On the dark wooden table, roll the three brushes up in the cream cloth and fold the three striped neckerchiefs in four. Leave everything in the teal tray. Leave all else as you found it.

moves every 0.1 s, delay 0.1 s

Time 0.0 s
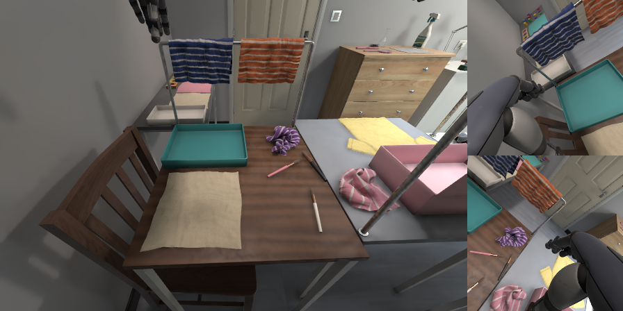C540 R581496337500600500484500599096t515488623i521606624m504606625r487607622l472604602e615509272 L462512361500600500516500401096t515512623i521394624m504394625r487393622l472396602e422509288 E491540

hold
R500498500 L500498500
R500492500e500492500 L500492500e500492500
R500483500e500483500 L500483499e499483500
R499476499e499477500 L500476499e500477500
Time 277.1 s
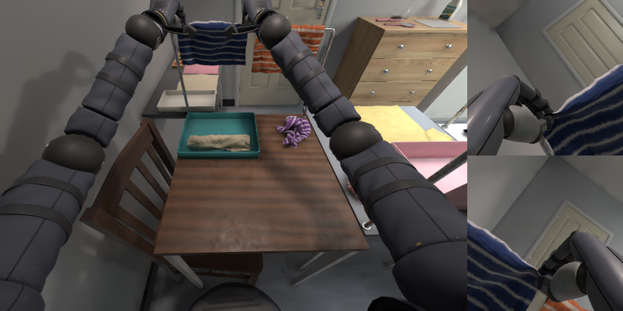C548 R509539426483558580488418556000t514536624i517551625m503549627r488547621l473549609e565569318 L458539425510558581493581442000t515456622i520443625m504446624r488452621l472447609e421569308 E496548

R500496481496499499500 L502496485495501501500
R500498486497499499500 L501497489496501501500
hold
hold
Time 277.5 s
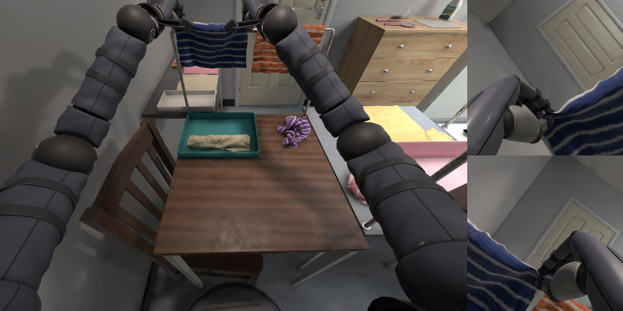C548 R509537419482563576486422561000t514536624i517551625m503549627r488547621l473549609e569569318 L459537419510563577491578438000t516456622i522443625m504446624r488452621l472447609e418569307 E496548

hold
hold
hold
R500499499 B497500500
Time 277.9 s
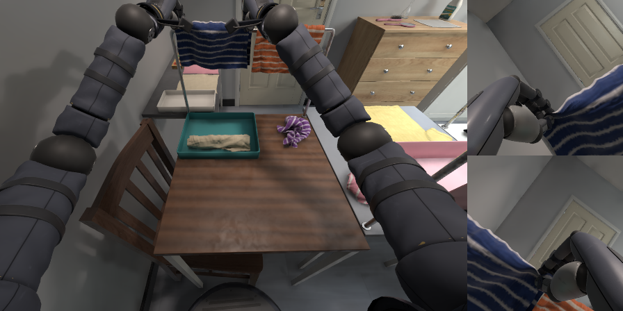C548 R509537419482563576486422561000t514536624i517551625m503549627r488547621l473549609e569569318 L459537418510563577491577437000t516456622i522443625m504446624r488452621l472447609e418568307 E496548

B487500500
B472500500
B459500499
B449500499
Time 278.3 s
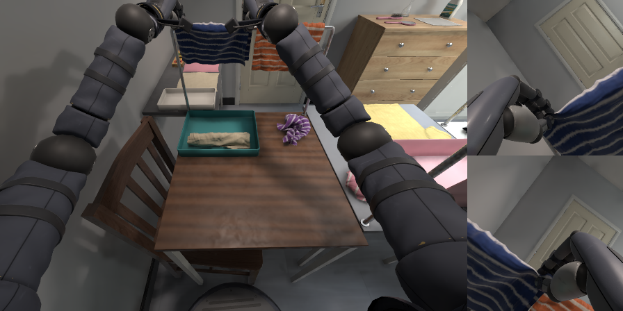C549 R509539418482564575486423562000t514536624i517551625m503549627r488547621l473549609e569569315 L459539418510564576491577437000t516456622i522443625m504446624r488452621l472447609e418568304 E496548

B442500499
B440500500
L500499496 B442500500
B447500500
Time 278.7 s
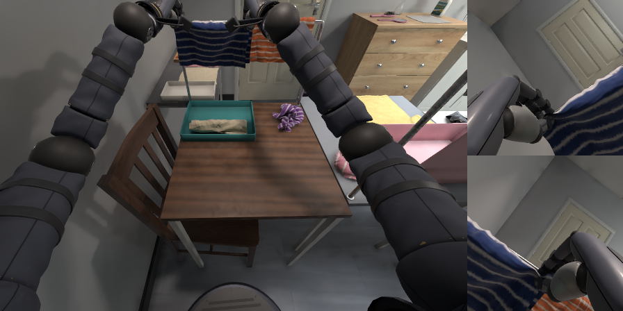C548 R509536417482563576486422561000t514536624i517551625m503549627r488547621l473549609e569569318 L459536417510563577491578438000t516456622i522443625m504446624r488452621l472447609e417569307 E496548

B456500499
B469500499
B484500500
hold
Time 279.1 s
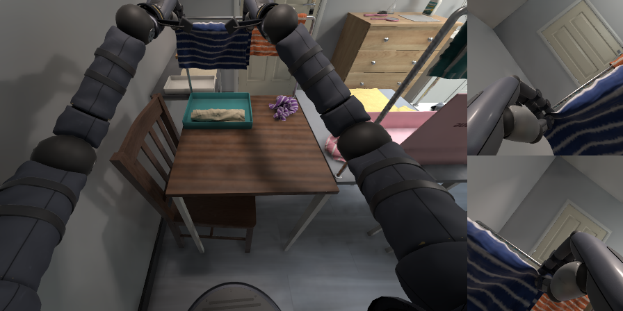C548 R509537419482563576486422561000t514536624i517551625m503549627r488547621l473549609e569569318 L459537419510563577491578437000t516456622i522443625m504446624r488452621l472447609e418569307 E496548

hold
hold
hold
hold
